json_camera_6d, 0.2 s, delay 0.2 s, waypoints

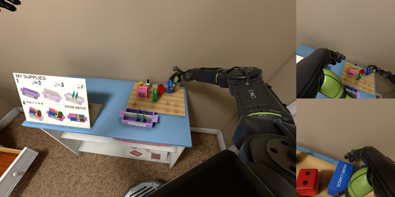R 173 -111 884, -42 56 71, 12 -75 65, 94, tips 15 -8 124, 24 101 125, 7 101 125, -10 40 66, -22 39 59. L -253 -175 197, 75 25 61, 36 62 -70, 96, tips 15 12 123, 21 -106 124, 4 -106 125, -13 -107 122, -28 -104 102. Base. Head -25 48. Camera 1422, 0 -67 -75
{"right": {"position": [0.173, -0.111, 0.884], "rotation": [-0.900, -0.361, -0.245, 0.121, -0.746, 0.655], "gripper": 0.094, "thumb": [0.015, -0.008, 0.124], "index": [0.024, 0.101, 0.125], "middle": [0.007, 0.101, 0.125], "ring": [-0.010, 0.040, 0.066], "little": [-0.022, 0.039, 0.059]}, "left": {"position": [-0.253, -0.175, 0.197], "rotation": [0.551, -0.745, -0.375, 0.362, 0.618, -0.698], "gripper": 0.096, "thumb": [0.015, 0.012, 0.123], "index": [0.021, -0.106, 0.124], "middle": [0.004, -0.106, 0.125], "ring": [-0.013, -0.107, 0.122], "little": [-0.028, -0.104, 0.102]}, "base": [0.000, 0.000, 0.000], "head": [-0.442, 0.839]}

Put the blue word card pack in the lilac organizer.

{"right": {"position": [0.173, -0.111, 0.885], "rotation": [-0.900, -0.361, -0.245, 0.121, -0.746, 0.655], "gripper": 0.077, "thumb": [0.015, 0.002, 0.124], "index": [0.024, 0.092, 0.125], "middle": [0.007, 0.093, 0.125], "ring": [-0.010, 0.040, 0.066], "little": [-0.021, 0.039, 0.058]}, "left": {"position": [-0.252, -0.176, 0.198], "rotation": [0.551, -0.745, -0.376, 0.362, 0.619, -0.697], "gripper": 0.096, "thumb": [0.015, 0.012, 0.123], "index": [0.021, -0.106, 0.124], "middle": [0.004, -0.106, 0.125], "ring": [-0.013, -0.107, 0.122], "little": [-0.028, -0.104, 0.102]}, "base": [-0.001, 0.000, 0.000], "head": [-0.443, 0.839]}
